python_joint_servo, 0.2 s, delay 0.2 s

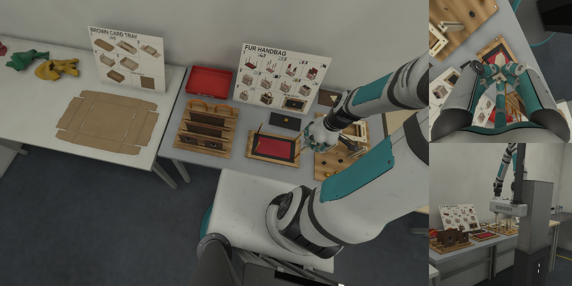R joints 16 11 141 -4 28 -105, 381 -99 236, 1 -3 -100, -4 100 -3, 17, tips 0 -18 147, 16 -5 146, 9 13 146, -9 12 146, -15 -5 146. Torso joints 874. Base. Camera -3 200 938, 38 9 -92, 24 -97 0
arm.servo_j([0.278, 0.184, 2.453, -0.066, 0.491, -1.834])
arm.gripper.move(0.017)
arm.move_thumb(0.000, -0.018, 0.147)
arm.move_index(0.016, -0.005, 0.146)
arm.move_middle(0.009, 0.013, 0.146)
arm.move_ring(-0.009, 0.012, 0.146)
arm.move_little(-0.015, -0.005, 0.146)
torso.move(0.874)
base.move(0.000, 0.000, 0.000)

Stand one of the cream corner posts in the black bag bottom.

arm.servo_j([0.278, 0.351, 2.444, -0.096, 0.334, -1.802])
arm.gripper.move(0.002)
arm.move_thumb(0.000, -0.005, 0.139)
arm.move_index(0.001, -0.001, 0.137)
arm.move_middle(0.006, 0.001, 0.140)
arm.move_ring(-0.005, 0.002, 0.140)
arm.move_little(0.000, -0.004, 0.137)
